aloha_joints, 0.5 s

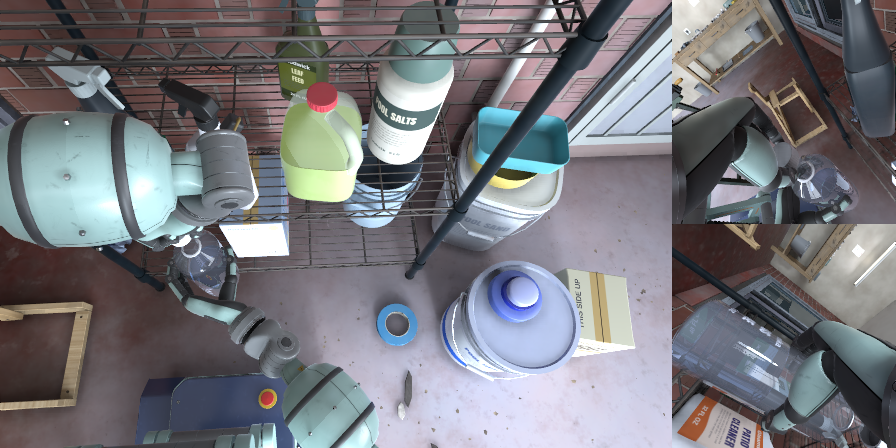R joints 1 25 -39 102 -38 8 -33, 498 -28 91, 99 17 1, -17 99 0, 63, tips 15 3 125, 21 80 125, 4 81 125, -12 83 121. L joints 95 -6 -102 75 91 -116 171, 488 -35 240, 1 0 -100, 1 -100 0, 13, tips 14 -30 124, 14 -71 125, 6 -45 63, -10 -43 56. Torso joints 240. Camera 261 -227 793, 38 -6 -92, -6 -100 4
[1.654, -0.111, -1.785, 1.317, 1.591, -2.016, 2.980, 0.14, 0.014, -0.030, 0.124, 0.014, -0.071, 0.125, 0.006, -0.045, 0.063, -0.010, -0.043, 0.056, 0.013, 0.435, -0.674, 1.783, -0.665, 0.135, -0.576, 0.65, 0.015, 0.003, 0.125, 0.021, 0.080, 0.125, 0.004, 0.081, 0.125, -0.012, 0.083, 0.121, 0.240]

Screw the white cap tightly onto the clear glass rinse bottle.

[1.634, -0.114, -1.796, 1.313, 1.576, -2.003, 2.983, 0.00, 0.016, -0.050, 0.117, 0.018, -0.051, 0.119, 0.006, -0.045, 0.062, -0.010, -0.043, 0.056, 0.016, 0.439, -0.678, 1.787, -0.663, 0.130, -0.573, 0.50, 0.012, 0.040, 0.121, 0.021, 0.056, 0.120, 0.004, 0.068, 0.122, -0.012, 0.074, 0.120, 0.241]
